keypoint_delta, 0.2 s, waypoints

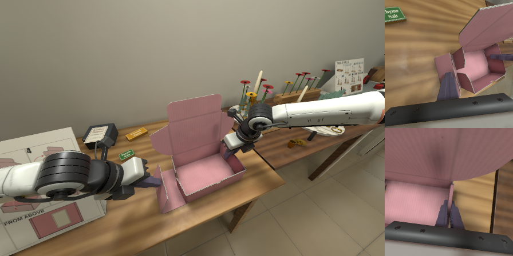R 157 443 370, -12 95 28, 92 0 39, 8. L -123 417 228, 37 84 39, 84 -48 24, 0. Camera 489, 0 62 79, 100 0 0

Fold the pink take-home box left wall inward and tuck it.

R499503501505500499497500495 L509495506508494503509495504
